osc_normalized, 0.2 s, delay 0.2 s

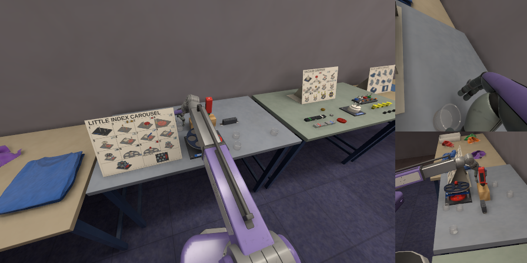R 784 242 63, 1 1 -100, 59 81 1, 61, tips 15 10 121, 23 86 123, 7 86 123, -9 32 78, -19 33 70. Base. Camera 40 165 644, 74 -6 -67, -8 -100 0

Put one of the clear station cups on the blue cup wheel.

[0.005, -0.003, -0.068, -0.002, 0.001, 0.014, -0.28, 0.000, 0.000, 0.000, 0.000, 0.000, 0.000, 0.000, 0.000, 0.000, 0.000, 0.000, 0.000, 0.000, 0.000, 0.000, 0.000, 0.000, 0.000]
